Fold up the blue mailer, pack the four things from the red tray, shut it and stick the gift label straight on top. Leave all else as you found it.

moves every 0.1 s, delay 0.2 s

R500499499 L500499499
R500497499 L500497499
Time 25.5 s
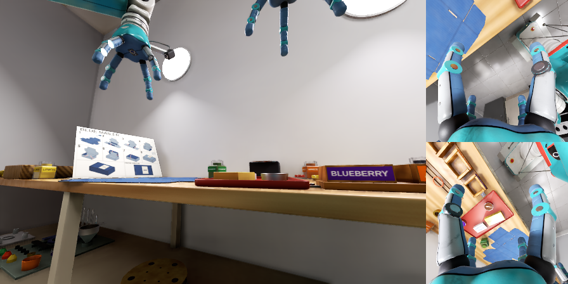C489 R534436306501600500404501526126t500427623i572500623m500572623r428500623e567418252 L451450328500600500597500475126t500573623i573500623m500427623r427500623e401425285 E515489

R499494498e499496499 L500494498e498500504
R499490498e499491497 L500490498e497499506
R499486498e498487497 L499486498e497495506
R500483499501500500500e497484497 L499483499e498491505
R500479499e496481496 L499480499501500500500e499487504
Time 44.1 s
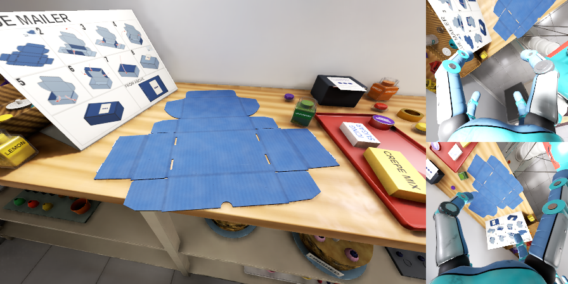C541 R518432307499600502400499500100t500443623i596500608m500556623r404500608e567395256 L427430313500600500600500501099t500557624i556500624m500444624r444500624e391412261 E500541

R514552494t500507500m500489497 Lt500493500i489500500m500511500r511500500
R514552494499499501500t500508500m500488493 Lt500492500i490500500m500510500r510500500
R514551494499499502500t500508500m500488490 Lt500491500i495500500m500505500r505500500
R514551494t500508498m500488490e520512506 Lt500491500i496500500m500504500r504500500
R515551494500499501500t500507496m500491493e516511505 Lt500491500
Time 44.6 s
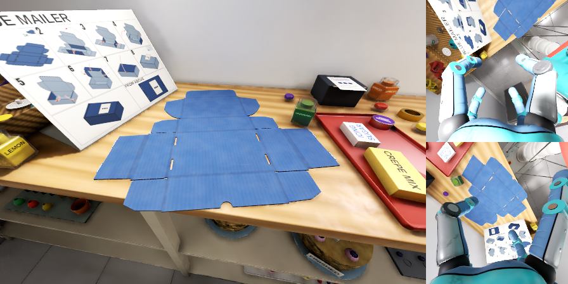C541 R525461305496600502400496498072t500453623i596500608m500538619r404500608e587403263 L427430313500600500600500501075t500548624i541500624m500459624r459500624e391412261 E500541

R514551494500499501500t500509493m500496497e514513507 Lt500495499i487500498m500513498r513500498
R514551494499499502500t500511490m500497499e513515509 Lt500497500i499500500m500501500r501500500
R514551495t500512492e511516510 Lt500499500i501500500m500499500r499500500
R515551495500499501500t500507498i499500501m500495498r501500501e509517512
R514551495500499502500t500505501i497500503m500487494r503500503e507518512
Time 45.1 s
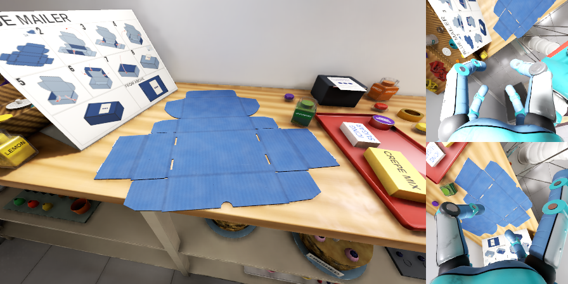C541 R533490302492600500400492496047t500467615i596500608m500528611r404500608e596411267 L427430313500600500600500501058t500538623i534500623m500466623r466500623e391412261 E500541

R514551495t500496501i501500500m500500501r499500500e505519513
R514551494500499501500t500499497m500503502e503521515
R514551494500499502500t500500497i501500499r499500499e502520515
R515551495t500501498m500502501
R515551495500499501500t500504498i499500500m500492496r501500500e505532517
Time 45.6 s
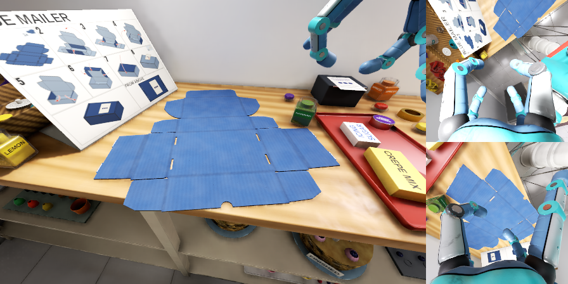C541 R541519299489599500401489494041t500470612i596500609m500525611r404500609e600421274 L427430313500600500600500501062t500538623i537500623m500463623r463500623e391412260 E500541

R514551495500499501500t500501500i501500499m500501500r499500499e511540516
R513551495500500501500t500503498m500496498e513546514
R510550497500500501500t500500501i502500498m500505502r497500497
R506546498i503500497r497500497
R503535498i503500497r497500497
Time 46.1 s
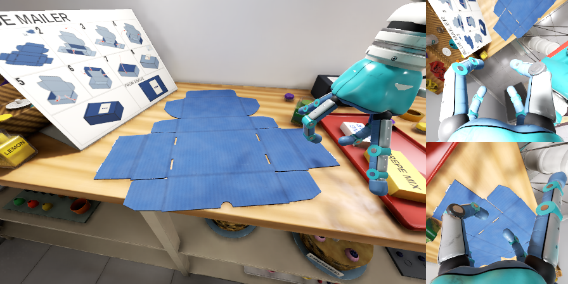C541 R548547296487599499401486494036t500474610i593500611m500523610r407500611e603439283 L427430313500600500600500501062t500538623i537500623m500463623r463500623e391411260 E500541

R501523499
R500511500
hold
R500499499
hold
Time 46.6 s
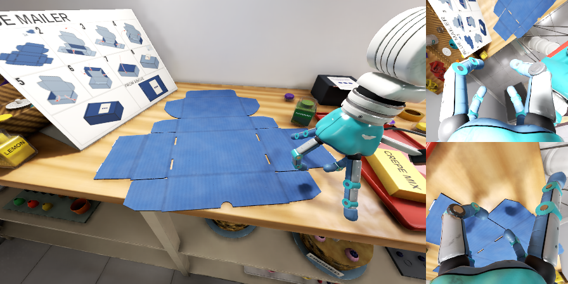C541 R549562296486599499401486493040t500473612i593500611m500527611r407500611e602453287 L427430313500600500600500501062t500538623i537500623m500463623r463500623e391411260 E500541

hold
hold
R500497499 L500498498
L500497498
hold
hold
